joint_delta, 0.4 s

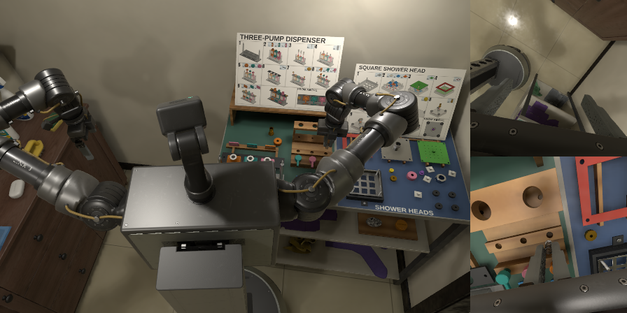R joints 101 54 -122 95 -66 5 -40, 506 -443 937, 0 1 -100, -18 -98 -1, 11. L joints 149 60 -132 128 -84 27 -113, 380 420 1166, 0 0 -100, 99 16 0, 110. Torso joints 799. Base. Camera -353 -112 2057, 59 4 -81, -2 -100 -6

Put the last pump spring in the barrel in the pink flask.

R612490516624421545621497 L501500500499499501499500 B500500500
